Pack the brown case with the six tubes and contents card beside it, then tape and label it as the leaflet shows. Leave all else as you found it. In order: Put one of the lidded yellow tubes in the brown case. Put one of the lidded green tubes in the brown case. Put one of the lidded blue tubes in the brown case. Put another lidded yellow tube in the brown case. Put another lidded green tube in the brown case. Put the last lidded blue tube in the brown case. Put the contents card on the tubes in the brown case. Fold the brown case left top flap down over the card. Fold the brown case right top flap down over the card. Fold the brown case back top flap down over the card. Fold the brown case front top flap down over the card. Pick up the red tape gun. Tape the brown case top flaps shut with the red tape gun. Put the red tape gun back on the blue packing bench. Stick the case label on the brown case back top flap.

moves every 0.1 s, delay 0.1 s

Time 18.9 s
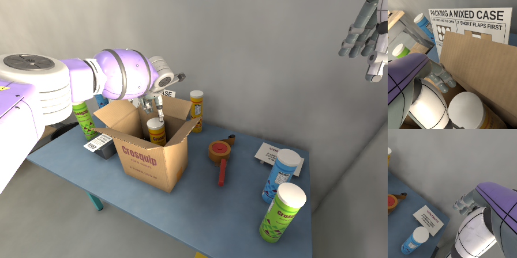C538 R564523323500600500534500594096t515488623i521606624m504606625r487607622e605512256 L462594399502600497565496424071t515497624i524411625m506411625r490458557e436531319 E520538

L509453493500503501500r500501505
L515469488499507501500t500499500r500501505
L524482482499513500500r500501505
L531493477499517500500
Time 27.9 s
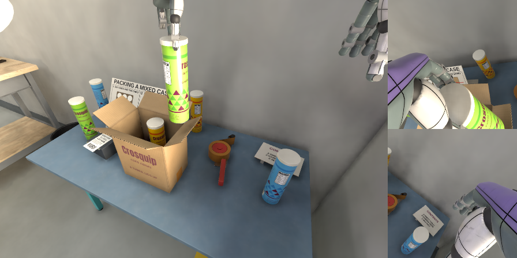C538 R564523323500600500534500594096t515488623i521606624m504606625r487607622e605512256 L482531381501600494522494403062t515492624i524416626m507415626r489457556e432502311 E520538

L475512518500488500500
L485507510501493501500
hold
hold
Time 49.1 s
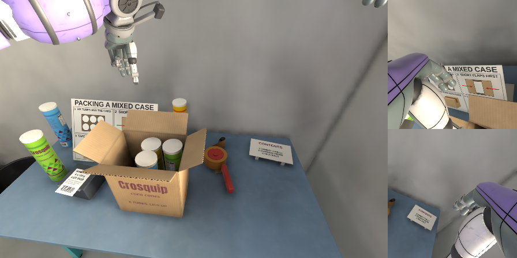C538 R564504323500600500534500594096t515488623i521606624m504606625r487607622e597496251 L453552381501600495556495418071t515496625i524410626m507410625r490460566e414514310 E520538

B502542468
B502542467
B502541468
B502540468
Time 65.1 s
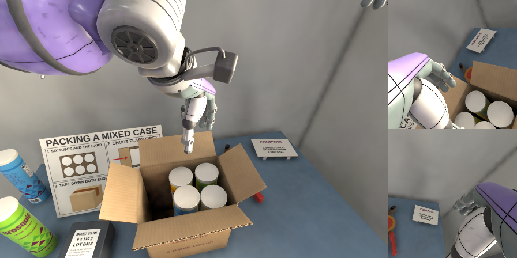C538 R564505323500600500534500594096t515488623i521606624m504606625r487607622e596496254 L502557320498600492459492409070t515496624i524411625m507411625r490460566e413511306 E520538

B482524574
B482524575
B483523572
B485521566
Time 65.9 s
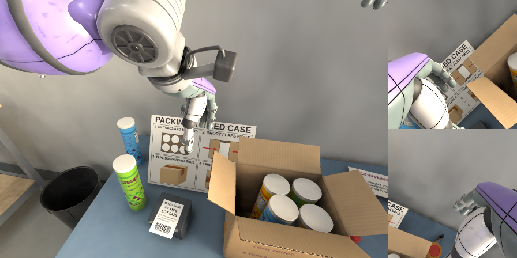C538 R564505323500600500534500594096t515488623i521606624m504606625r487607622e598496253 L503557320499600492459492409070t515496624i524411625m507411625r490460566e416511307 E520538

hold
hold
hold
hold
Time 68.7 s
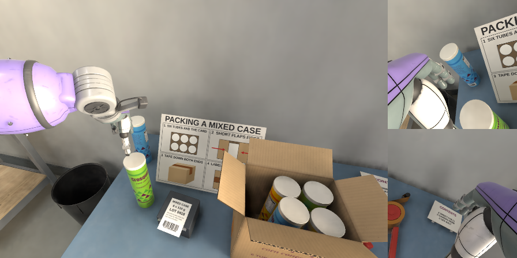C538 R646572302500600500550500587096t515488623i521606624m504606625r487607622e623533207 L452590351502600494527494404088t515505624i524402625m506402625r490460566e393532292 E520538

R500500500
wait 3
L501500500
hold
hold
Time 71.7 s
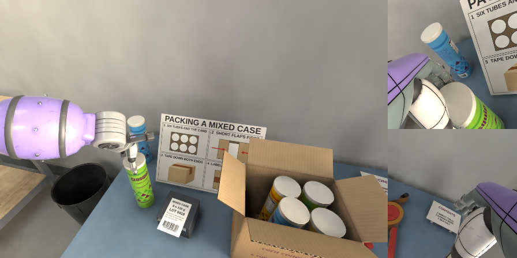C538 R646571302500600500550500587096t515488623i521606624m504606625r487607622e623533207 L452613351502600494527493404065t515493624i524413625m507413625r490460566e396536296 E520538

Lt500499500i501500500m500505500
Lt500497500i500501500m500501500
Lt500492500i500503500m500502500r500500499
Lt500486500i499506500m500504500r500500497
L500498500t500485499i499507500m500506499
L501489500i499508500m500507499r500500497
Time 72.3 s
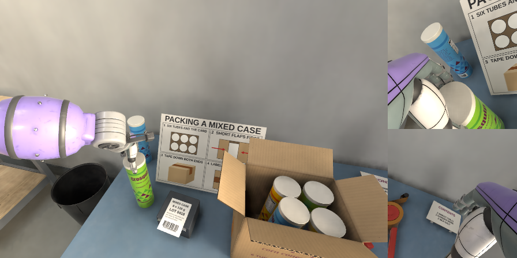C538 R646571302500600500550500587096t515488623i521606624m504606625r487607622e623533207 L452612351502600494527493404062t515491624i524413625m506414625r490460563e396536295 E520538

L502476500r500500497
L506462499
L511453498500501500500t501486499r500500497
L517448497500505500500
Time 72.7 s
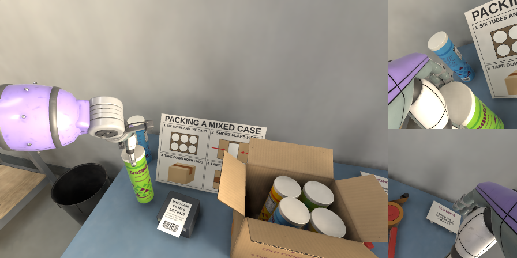C538 R646571302500600500550500587096t515488623i521606624m504606625r487607622e623533207 L455599351502600494526494404062t515491624i524414625m506414625r490460561e395533294 E520538

L523450495500510500500r500499497e503484503
L529454493500513500500e509483508
L533456493500513500500e514481512
L536457493500514500500r500499498
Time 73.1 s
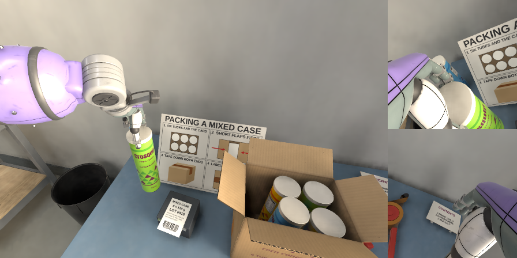C538 R646571302500600500550500587096t515488623i521606624m504606625r487607622e623533207 L466579348501600494511494401062t515491624i524414625m506414625r490459558e398527297 E520538

L536458493500513500500
L536457493500513500500
L535459492499513500500r500499499
L536458492500513500500
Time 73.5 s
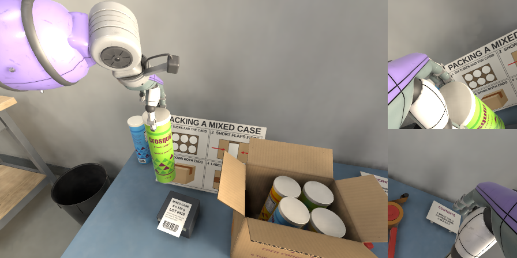C538 R646571302500600500550500587096t515488623i521606624m504606625r487607622e623533207 L483560345499600494489494401062t515491624i524414625m506414625r490458556e406519303 E520538

L536459492500513500500e524476511
L536459493500513500500e526476509
L536459493500513500500e526476507
L537459492500513500500
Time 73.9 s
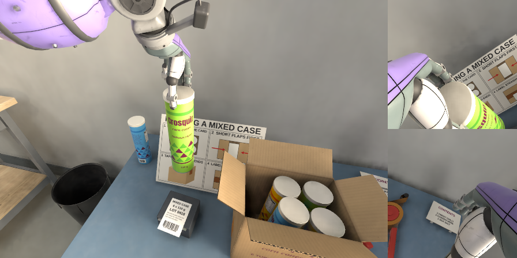C538 R646572302500600500550499587096t515488623i521606624m504606625r487607622e623534207 L496545343498600494473494404062t515491624i524414625m506414625r490457555e417509307 E520538

L538461491500514499500
L541465488500514499500
L545472486500515500500
L546482485500516500500e534486505
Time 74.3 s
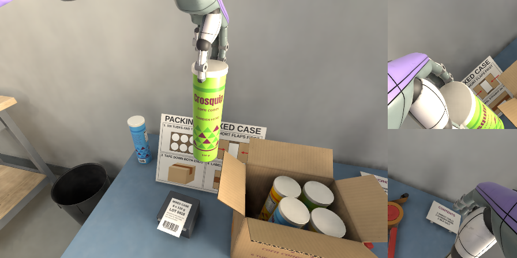C538 R646571302500600500550500587096t515488623i521606624m504606625r487607622e623533207 L513530338497600494454494411062t515491624i524414625m506414625r490457555e430501310 E520538

L546490483500518499500
L545500481500518499500
L545507480500519499500
L544513480500518500500
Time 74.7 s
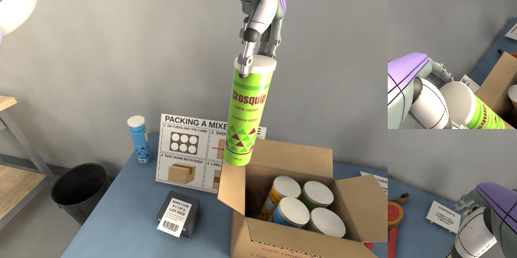C538 R646571302500600500550500587096t515488623i521606624m504606625r487607622e623533207 L534530329495600495430494429062t515491624i524414625m506414625r490457555e444500313 E520538

L541517480500516500500e529505505
Re500497500 L532515483500513499500e522504503
L522511488500509499500
L511505495
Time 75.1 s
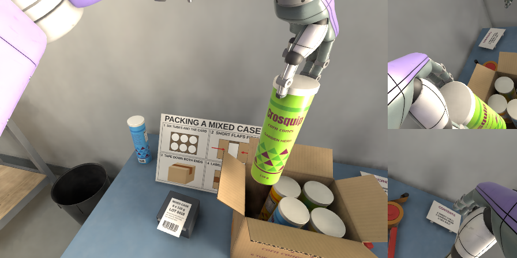C538 R646571302500600500550499587096t515488623i521606624m504606625r487607622e623533207 L546535323495600496420494441062t515491624i524414625m506414625r490457555e454502314 E520538

L503503499
hold
hold
hold
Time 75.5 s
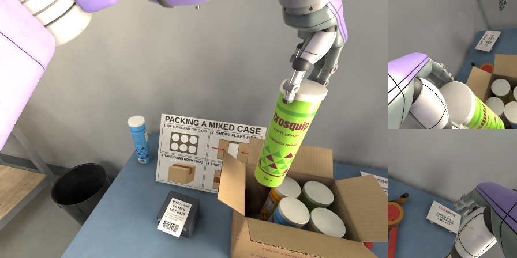C538 R646571302500600500550500587096t515488623i521606624m504606625r487607622e623533207 L547536323495600496419494441062t515491624i524414625m506414625r490457555e455502315 E520538

hold
L498509500
L496519501
L496527501
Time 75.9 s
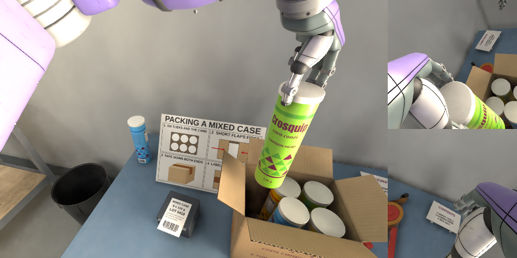C538 R646571302500600500550500587096t515488623i521606624m504606625r487607622e623533207 L546540323495600496419494441062t515491624i524414625m506414625r490457555e454504316 E520538

L498529501
L499531500
L500531500e497511504
L500534501
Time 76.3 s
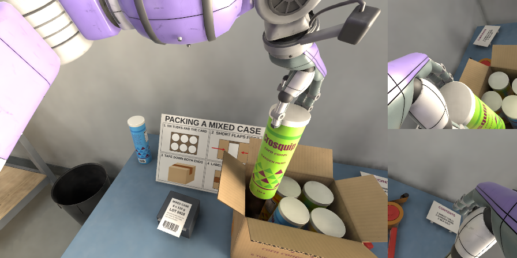C538 R646571302500600500550500587096t515488623i521606624m504606625r487607622e623533207 L545552323495600496419494441062t515491624i524414625m506414625r490457555e452509318 E520538

L501539502501500500500
L501547503502501501500
L502553504
L502556504502500500500e506525505
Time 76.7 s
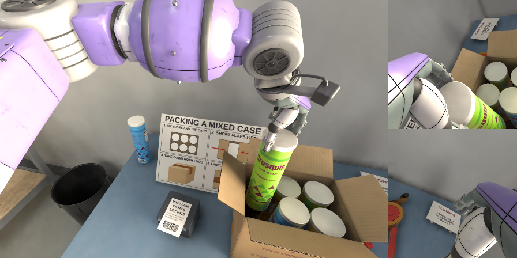C538 R646571302500600500550500587096t515488623i521606624m504606625r487607622e623533207 L546574325494600498419494442062t515491624i524414625m506414625r490457555e453519320 E520538

L502556505502499500500
L502556505502500501500
L501552504502500501500
L501543503e505523502
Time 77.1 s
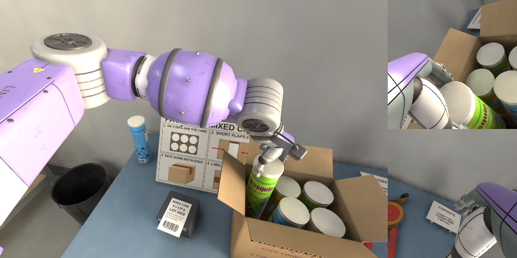C538 R646571302500600500550500587096t515488623i521606624m504606625r487607622e623533207 L546597327493600501419495441062t515491624i524414625m506414625r490457555e456530322 E520538

L501532502e504516501
L501525501
L500521500
L499520500
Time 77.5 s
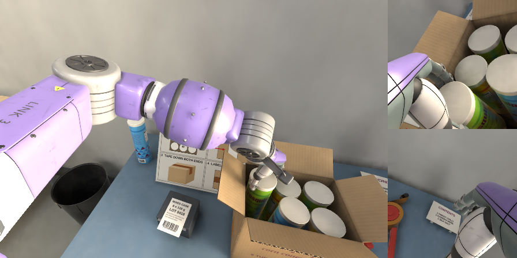C538 R646571302500600500550499587096t515488623i521606624m504606625r487607622e623533207 L547606327493600501419495441062t515491624i524414625m506414625r490457555e457537322 E520538

L499517500
L500511501
hold
hold
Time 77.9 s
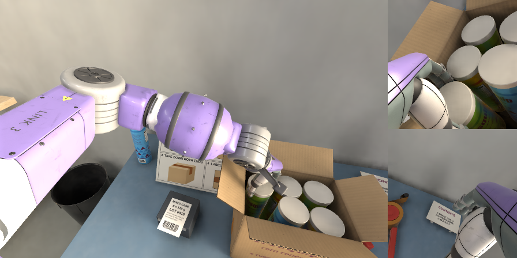C538 R646571302500600500550500587096t515488623i521606624m504606625r487607622e623533207 L547611327493600501419496442062t515491624i524414625m507414625r490457555e458540322 E520538

hold
L500500501500500500500
Lt500493500i500504500m500503500
Lt500499500i500500501m499500500
Lt500501500i500499500m500499500
Lt500501500i500498500m500498500
Lt500502500i500498500m500497500
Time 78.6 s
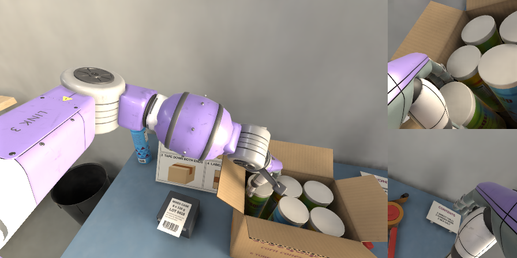C538 R646571302500600500550500587096t515488623i521606624m504606625r487607622e623533207 L547611327493600502419496442066t515494624i524412626m507414626r490457555e458540322 E520538

Lt500502500i500497500m500496500
Lt500502500m500496500
Lm500496500
L500494500m500496500
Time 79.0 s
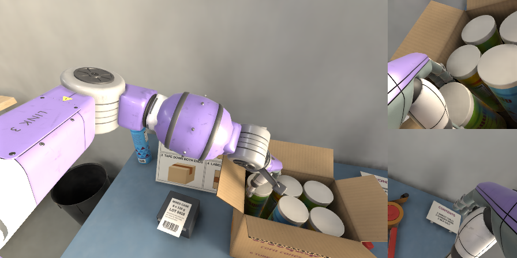C538 R646571302500600500550500587096t515488623i521606624m504606625r487607622e623533207 L547611327493600502419496442070t515495624i524410626m507411626r490457555e458540322 E520538

L500483500m499496499
L500468500e498478500
L500455500e497470500
L499447501t500501500m500501500r500501503e494467499
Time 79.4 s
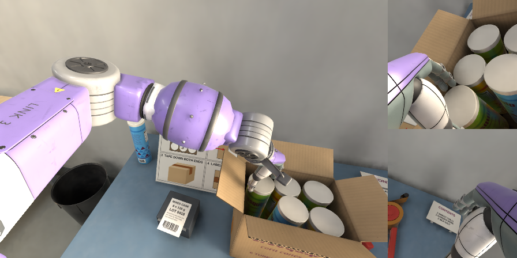C538 R646571302500600500550500587096t515488623i521606624m504606625r487607622e623533207 L547596327494600502419496441072t515496624i524410626m506407625r490457556e456532322 E520538

L496446503i500501500m500503501r500501505e491470498
L488452509500497500500r500501505e485475497
L475468518500491500500m500502500r500501506e477482496
L465484526499486500500r500501505
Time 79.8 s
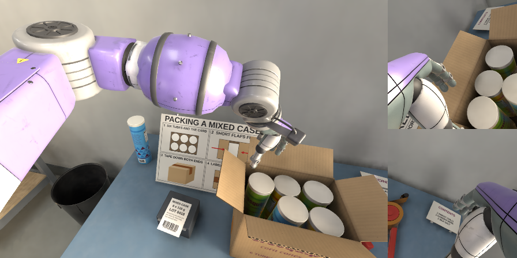C538 R646571302500600500550500587096t515488623i521606624m504606625r487607622e623533207 L541580331494600502422496437071t515496624i524410626m506410626r490459561e450522321 E520538

L459495532499483500500r500501504
L455504534499483500500
L453506535500483500500t500499500r500500501e465504494
L454506533500483500500r500500501e469503493
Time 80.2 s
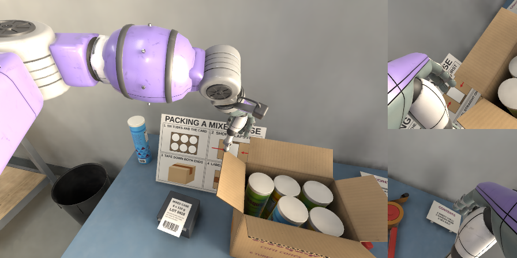C538 R646571302500600500550500587096t515488623i521606624m504606625r487607622e623533207 L524580344494600499439496421071t515496624i524410626m506411625r490460565e436523319 E520538

L454505534500483500500e471504492
L455504535500483499500e472505491
L455505534500484499500e475505491
L455506533500484500500e479505492
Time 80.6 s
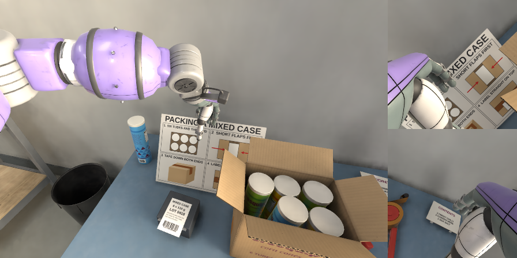C538 R646571302500600500550500587096t515488623i521606624m504606625r487607622e623533207 L504582359496600497460496408070t515496624i524410626m506411625r490460566e424525315 E520538

L455505533500484500500e483505493
L455505534500483500500e485504493
L454506534499483500500e486504493
L455505534500483500500e490504495
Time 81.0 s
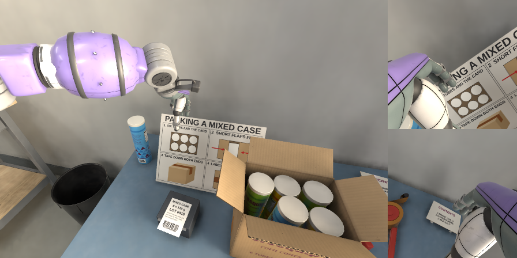C538 R646571302500600500550499587096t515488623i521606624m504606625r487607622e623533207 L486584373497600496483495402070t515496624i524410626m506411625r490460566e417527312 E520538

L454506534500483500500e492505496
L454505534500483499500e495504498
L455505534500484499500e499504500
L454505535500483500500e502503501
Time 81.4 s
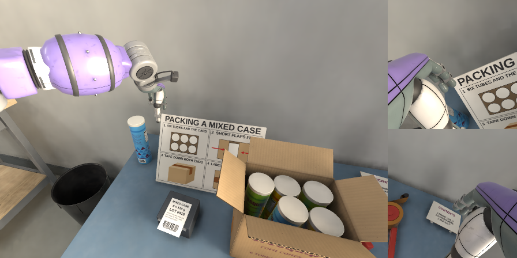C538 R646571302500600500550500587096t515488623i521606624m504606625r487607622e623533207 L466587387500600494507494400070t515496624i524410626m506411625r490460566e415529311 E520538

L456504534500484500500
L456506533500484500500
L457504532501484500500
L463504527501486500500
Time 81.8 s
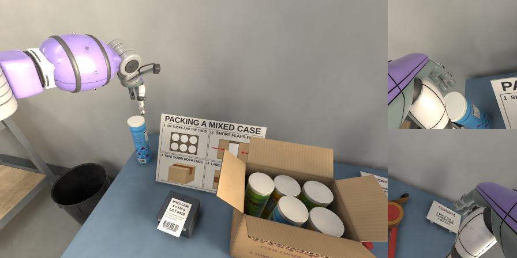C538 R646571302500600500550500587096t515488623i521606624m504606625r487607622e623533207 L448588400502600494530493405070t515496624i524410626m506411625r490460566e419531313 E520538

L472503521501490500500
L484502513501494500500
hold
L499500502
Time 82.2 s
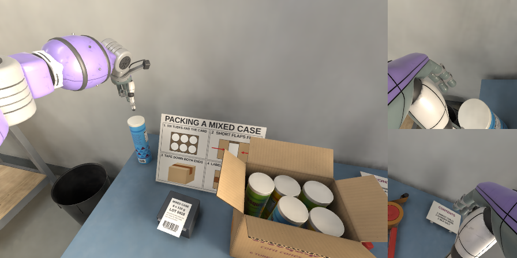C538 R646571302500600500550500587096t515488623i521606624m504606625r487607622e623533207 L440589406503600495540494409070t515496624i524410626m506411625r490460566e423533315 E520538

hold
hold
L500510500t500506500i500495500m500494500
L500519501t500509500i500492500m500491500
L500526501
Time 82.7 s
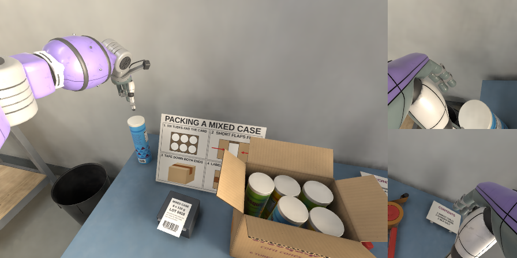C538 R646571302500600500550500587096t515488623i521606624m504606625r487607622e623533207 L440592407503600495540494408076t515498624i524408626m506408625r490460566e423534315 E520538

L500527501e505508502
L499526501
L499525501
L500523500
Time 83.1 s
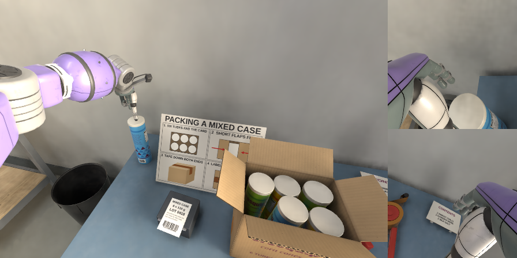C538 R646571302500600500550500587096t515488623i521606624m504606625r487607622e623533207 L440603407503600495540494408087t515505624i524403626m506402625r490460566e426539316 E520538

L500521500
L500518500
L499516500
L500510500
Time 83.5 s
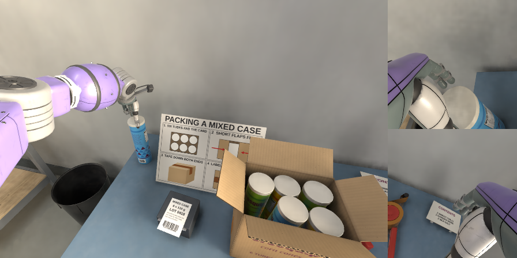C538 R646571302500600500550500587096t515488623i521606624m504606625r487607622e623533207 L440611407503600495540494408087t515505624i524403626m506402625r490460566e427543317 E520538

hold
hold
hold
Lt500494500i500504500m500505500
hold
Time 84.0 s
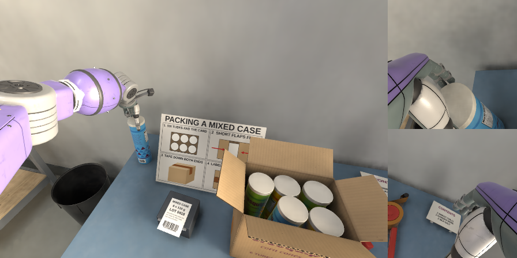C538 R646571302500600500550500587096t515488623i521606624m504606625r487607622e623533207 L440613407503600495540494408085t515503624i524404626m506403625r490460566e428543317 E520538

Lt500495500i500504500m500505500
Lt500495500i500504500m500505500
Lt500495500i500504500m500505500
Lt500495500i500504500m500505500
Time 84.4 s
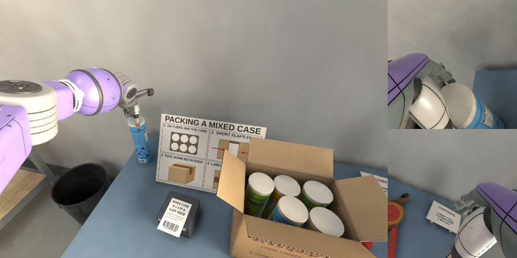C538 R646571302500600500550500587096t515488623i521606624m504606625r487607622e623533207 L440613407503600495540494408070t515495624i524410626m506411625r490460566e428543317 E520538

Lt500495500i500504500m500505500
Lt500495500i500504500m500505500
Lt500495500i500504500m500505500
Lt500501500i500504500m500499500
Lt500495500i500501500m500502500
Lt500489500i500502500m500504500r500500497
Lt501484499i499504500m500507499
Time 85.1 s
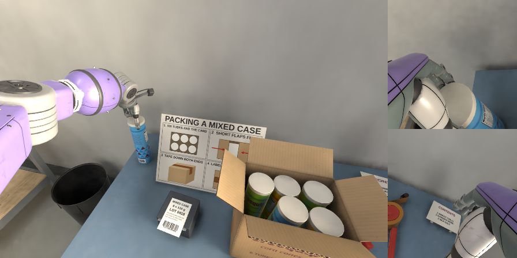C538 R646571302500600500550500587096t515488623i521606624m504606625r487607622e623533207 L440613407503600495540494408064t515494624i524414626m506414625r490460566e428543317 E520538

Li499505500r500500497
L500494500i499507500m500508499r500500497
L500483500
L500467500r500500497
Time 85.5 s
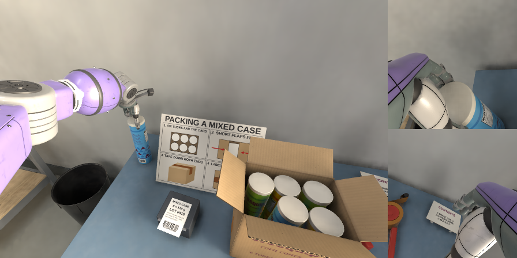C538 R646571302500600500550500587096t515488623i521606624m504606625r487607622e623533207 L440610407503600495540494408062t515491624i524414626m506414625r490460561e427542316 E520538

L500454500r500500497
L500446500
L501444500499500500500t500486499r500499497e497473499
L502445498e498474498
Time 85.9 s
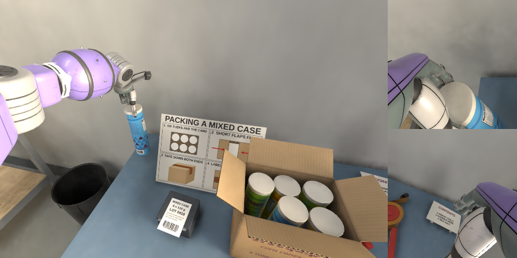C538 R646571302500600500550500587096t515488623i521606624m504606625r487607622e623533207 L440592407503600495540494408062t515492624i524414626m506415625r490459558e423533316 E520538

L505445495e498475497
L510445491500501500500r500499499e496475495
L516449486500503500500
L522453480500507500500
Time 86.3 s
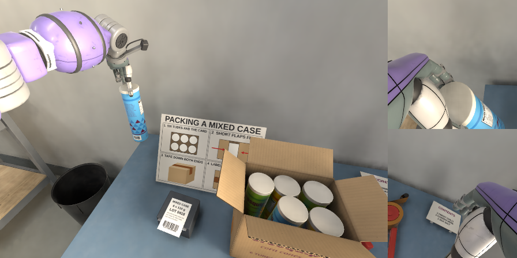C538 R646571302500600500550500587096t515488623i521606624m504606625r487607622e623533207 L443570404503600495539494408062t515492624i524414626m506415625r490458556e422522314 E520538

L526458475500512500500
L531464471499515500500
L535471468499516500500
L538475466499516500500e493489493
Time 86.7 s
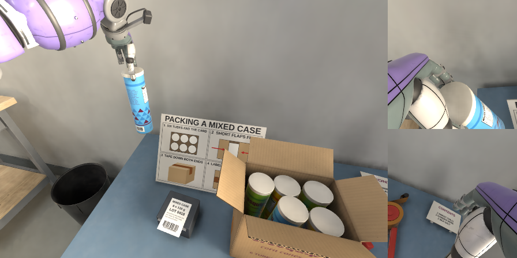C538 R646571302500600500550500587096t515488623i521606624m504606625r487607622e623533207 L454553394501600495523494403062t515492624i524414626m506415625r490458556e417517310 E520538

L539478464499515500500e494489493
L539480464499514500500e498489495
L539482464499515500500e500490497
L540479465500515499500
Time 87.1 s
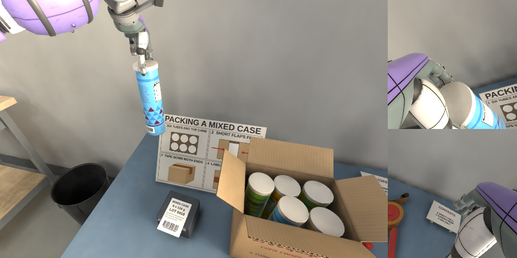C538 R646571302500600500550500587096t515488623i521606624m504606625r487607622e623533207 L470545379499600494502494400062t515492624i524414626m506415625r490458556e415512308 E520538

L539482465499515499500
L539479464499515500500
L538480464499514500500
L540480464500514500500e512487501
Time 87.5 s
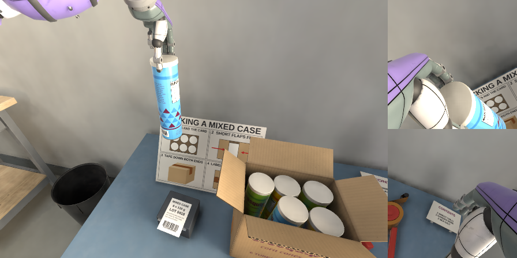C538 R646571302500600500550500587096t515488623i521606624m504606625r487607622e623533207 L488535362498600494478494403062t515492624i524414626m506415625r490458556e419509308 E520538

L539480465500515499500e515484501
L539481464499515499500
L540483463499515500500
L540487463499515500500
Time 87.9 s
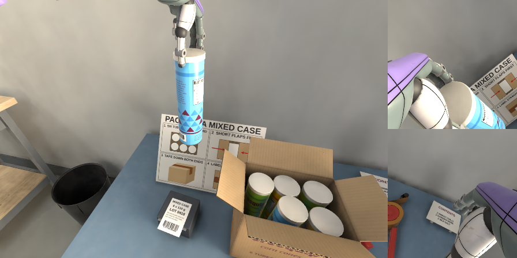C538 R646572302500600500550500587096t515488623i521606624m504606625r487607622e623533207 L502529349498600495460494408062t515492624i524414626m506415625r490458556e426503309 E520538

L540490463500515500500e521488502
L541495462500516500500e524488502
L541500462500516500500
L541506462499515499500
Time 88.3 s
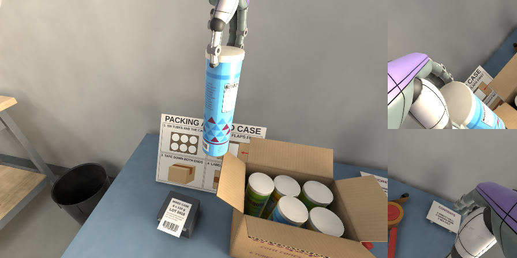C538 R646571302500600500550500587096t515488623i521606624m504606625r487607622e623533207 L519525334496600495441494419062t515492624i524414626m506415625r490458556e436498310 E520538

L539511464499514499500
L538515464500514500500
L536518466500514500500e527500504
L531518471500512499500e523501503
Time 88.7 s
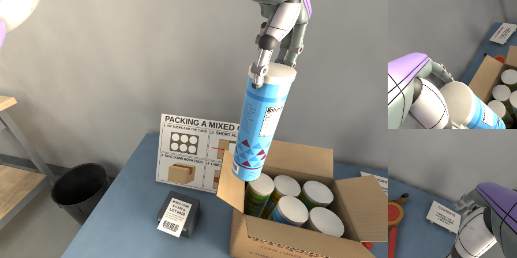C538 R646571302500600500550500587096t515488623i521606624m504606625r487607622e623533207 L537532317495600496424494435062t515492624i524414626m506415625r490458556e447498312 E520538

L522514480499508499500e518502502
L513509488499505500500t499486499i500506500r500499500
L505504495
hold
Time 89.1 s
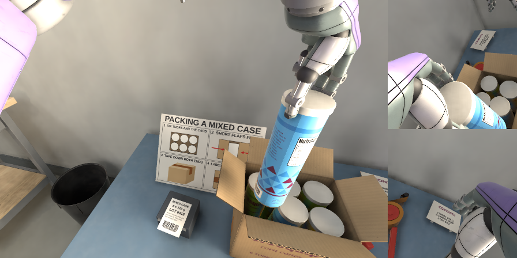C538 R646571302500600500550500587096t515488623i521606624m504606625r487607622e623533206 L543535310494600496419493442062t515491624i524414626m506415625r490457556e452498313 E520538

L499500500500500499500
hold
hold
L499509501
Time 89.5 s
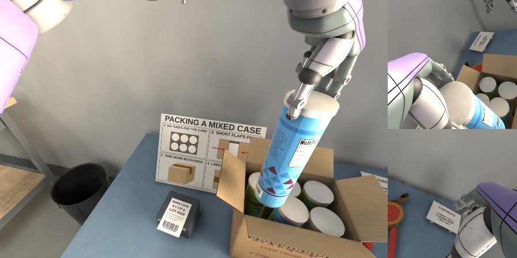C538 R646571302500600500550500587096t515488623i521606624m504606625r487607622e623533207 L543535310495600496419494442062t514491624i524414626m506414625r490457556e452499313 E520538

L498520501
L498528501
L499528501
L500529500t501486500
